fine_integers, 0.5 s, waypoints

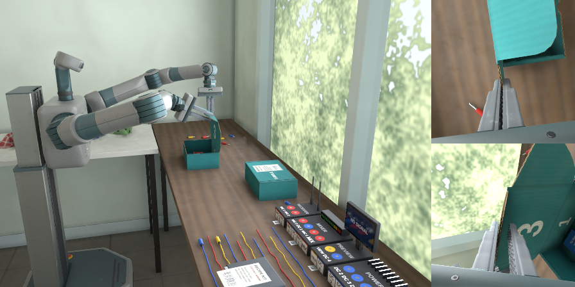R 710 -51 245, 85 30 -43, -46 3 -89, 17. L 754 142 191, -1 -17 -98, -100 5 0, 2. Base. Camera 388 -1771 655, 19 94 -30, 98 -20 -1
71021,-5057,24453,-15833,13483,-6656,1651,75362,14248,19073,20699,-21820,1757,174,0,0,0

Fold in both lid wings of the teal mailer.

69608,-12551,26564,-17463,15909,-4507,2962,75301,14175,19119,20675,-21757,1726,0,4,-3,-4
